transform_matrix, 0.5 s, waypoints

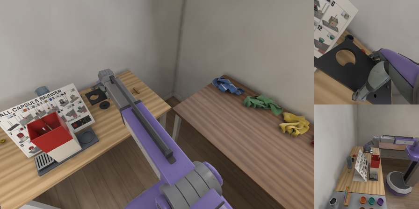R 829 25 184, 0 -1 -100, 100 10 0, 93, tips 15 -16 120, 22 110 116, 5 109 121, -12 110 118, -28 100 99. Base. Camera 23 128 894, 55 -36 -75, -55 -84 0
matrix: -0.095 0.995 0.004 0.829 0.995 0.095 -0.005 0.025 -0.006 0.004 -1.000 0.184; gripper: 0.093; thumb: 0.015 -0.016 0.120; index: 0.022 0.110 0.116; middle: 0.005 0.109 0.121; ring: -0.012 0.110 0.118; little: -0.028 0.100 0.099
base: 0.000 0.000 0.000

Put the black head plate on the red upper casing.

matrix: -0.104 0.995 0.004 0.795 0.995 0.104 -0.006 0.117 -0.007 0.003 -1.000 0.262; thumb: 0.009 0.018 0.122; index: 0.022 0.084 0.122; middle: 0.005 0.090 0.124; ring: -0.012 0.096 0.122
